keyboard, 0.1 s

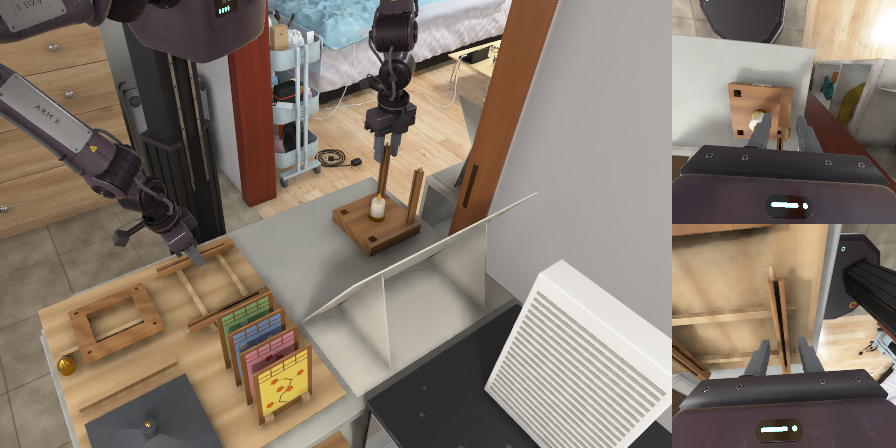R -270 772 745, 28 94 20, -57 -1 82, 40. L 147 651 974, 0 100 0, 82 0 57, 36. Base. Camera 814, 3 67 74, 100 -4 0

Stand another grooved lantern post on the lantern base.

R> d1 f4 w1 x40
